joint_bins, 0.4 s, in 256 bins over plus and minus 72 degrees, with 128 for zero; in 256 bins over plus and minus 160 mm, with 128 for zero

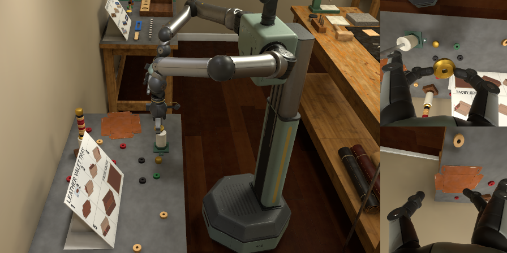R joints 92 56 -106 108 -58 -21 42, 592 -281 183, 41 4 -91, -9 100 0, 79, tips 0 -49 145, 23 102 130, 0 47 147, -23 103 129. L joints 106 29 -117 85 -72 16 45, 597 197 239, -1 -1 -100, 19 98 -1, 36, tips 0 28 129, 23 -87 141, 0 -25 130, -23 -78 145. Torso joints 811. Base. Camera 799 1618 1291, -19 -79 -59, -98 21 4

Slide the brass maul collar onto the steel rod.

128 128 128 128 128 128 128 161 128 128 128 128 128 128 128 128 128 128 128 128 142 114 127 133 129 141 146 43 128 128 128 128 128 128 128 128 128 128 128 128 128 128 128 128
